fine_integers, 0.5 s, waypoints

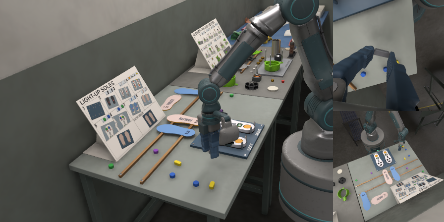R 307 322 885, -8 5 -100, -93 34 9, 37. Base. Camera -283 1122 1594, 63 -62 -46, -73 -67 -10
30730,32160,88490,17745,-25443,-1398,3672,0,0,0

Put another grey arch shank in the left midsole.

36025,18183,88022,23081,-20433,-963,3382,4,-11,-1
